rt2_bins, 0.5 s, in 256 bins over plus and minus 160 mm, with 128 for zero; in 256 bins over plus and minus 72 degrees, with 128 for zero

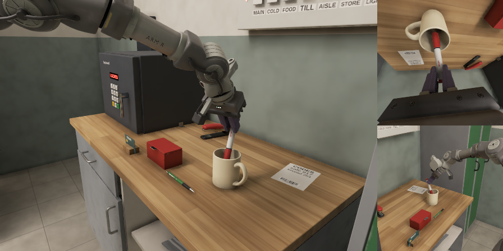R 737 253 172, 26 53 -81, -89 45 0, 15. Camera 712 -421 398, -14 94 -32, 99 15 1

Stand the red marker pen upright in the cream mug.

0 127 124 104 128 128 128 173
